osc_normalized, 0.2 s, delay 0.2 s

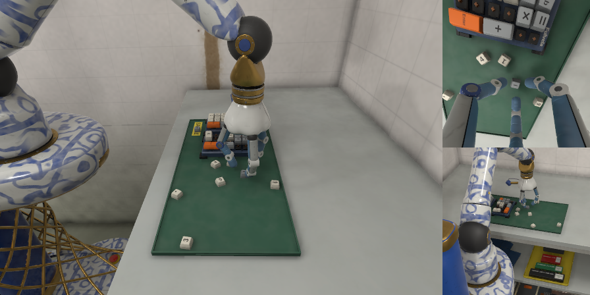R 584 -43 38, -1 -1 -100, 96 -30 -1, 36, tips 0 -26 147, 22 13 147, -23 13 147. Base. Camera 554 -497 372, -4 84 -54, 100 3 -3

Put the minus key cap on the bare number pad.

[0.001, 0.000, -0.046, -0.002, -0.006, -0.007, 0.62, 0.000, 0.039, -0.001, -0.027, -0.013, -0.001, 0.029, -0.016, -0.002, 0.000, 0.000, 0.000]
